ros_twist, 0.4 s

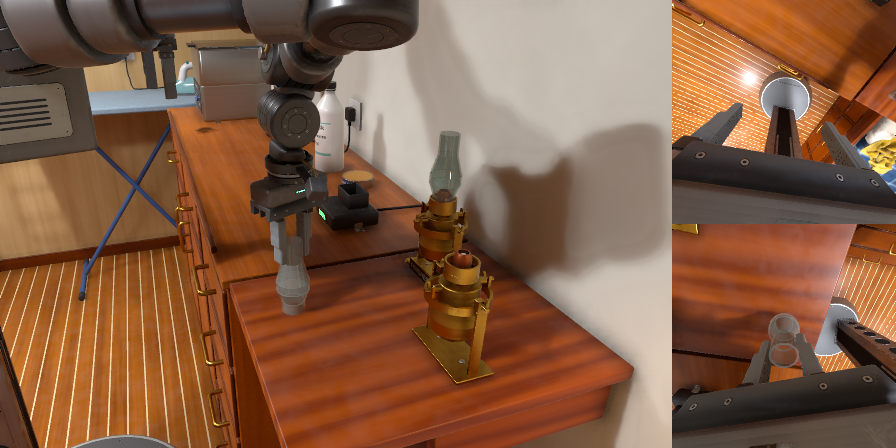R 354 -333 107, 0 0 -100, -99 -15 0, 33. L 305 86 294, 0 0 -100, 0 -100 0, 110. Camera 9 -960 490, 51 75 -43, 83 -56 1

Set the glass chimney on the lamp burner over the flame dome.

right_twist: {linear: {x: 0.006, y: -0.008, z: 0.068}, angular: {x: 0.00, y: 0.00, z: 0.00}}
right_gripper: {position: 0.029}
left_twist: {linear: {x: 0.000, y: 0.000, z: 0.000}, angular: {x: 0.00, y: 0.00, z: 0.00}}
left_gripper: {position: 0.110}
